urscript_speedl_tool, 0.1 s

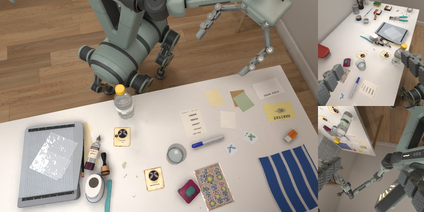R -366 454 551, 80 58 -15, 11 10 99, 116. L 155 400 286, -59 60 -54, -73 -12 67, 116. Camera 810, 4 93 37, 100 -5 0

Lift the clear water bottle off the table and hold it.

speedl(in_tool([0.002, -0.001, 0.000, 0.00, 0.00, 0.01]), a=5) # right
rq_move(88) # right
speedl(in_tool([-0.001, 0.000, 0.000, 0.00, 0.00, 0.00]), a=5) # left
rq_move(35) # left
